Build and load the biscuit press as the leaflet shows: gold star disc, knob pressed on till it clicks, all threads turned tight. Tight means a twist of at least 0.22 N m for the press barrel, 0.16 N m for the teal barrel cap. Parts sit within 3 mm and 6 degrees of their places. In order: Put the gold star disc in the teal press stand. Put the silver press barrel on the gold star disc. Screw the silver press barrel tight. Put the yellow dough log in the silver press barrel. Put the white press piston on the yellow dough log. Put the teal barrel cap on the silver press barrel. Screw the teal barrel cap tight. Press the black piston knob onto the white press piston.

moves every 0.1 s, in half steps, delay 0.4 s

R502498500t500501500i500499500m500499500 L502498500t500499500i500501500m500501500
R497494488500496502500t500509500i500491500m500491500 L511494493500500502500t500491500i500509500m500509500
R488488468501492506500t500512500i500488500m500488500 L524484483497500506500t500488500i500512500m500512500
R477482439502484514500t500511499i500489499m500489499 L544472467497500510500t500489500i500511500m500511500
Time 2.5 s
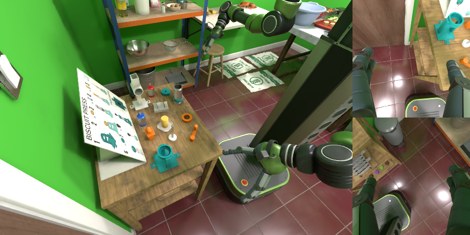C549 R549623509454589504515503599126t500425646i512574647m488574647e613563447 L548622300434574490480495598126t500575645i512426647m488426647e654563341

R466474411504478521500t500510499i500490499m500490499 L562460451494500513500t500489500i500511500m500511500
R457466386503472525500t500511500i500489500m500489500 L580450437492500517500t500489500i500511500m500511500
R447458367501466528500t500502500i500499500m500499500 L593440426492500519500t500489500i500511500m500511500
R440456356500462532500t500513501i500490501m500490501 L597438425491500521500t500495500i500504500m500504500
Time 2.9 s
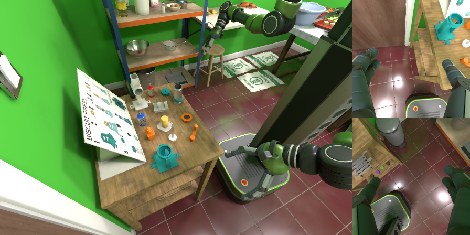C549 R547622507453588503513503599111t500435646i512563647m488563647e614563446 L549621299433573489480496598112t500565646i512436647m488436647e655563341

R439454350498460534500t500504500i500496500m500496500 L593440428492500519500t500481499i500514500m500514500
R437454348496460534500t500504500i500496500m500496500 L582448439492500517500t500495500i500504500m500504500
R437454348494460534500t500509500i500493500m500493500 L566458449492498513500t500481498i500515499m500515499
R439456354492460531500t500523497i500483499m500483499 L546470465495498509500t500508500i500495500m500495500
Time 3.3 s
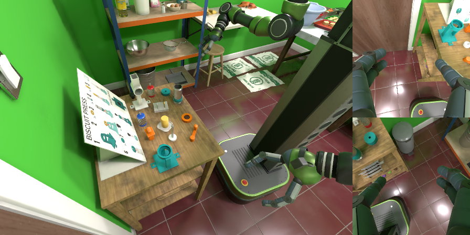C549 R540617489442581497497502600093t500444646i512555647m488555647e618563438 L561613289426566487480497598086t500552646i512449647m488449647e657563346

R443458367492464531500t500498500i500501500m500501500
R451464386491468525500i500506500m500506500 L513492491
R461472407491474521500
R473480434494482515500
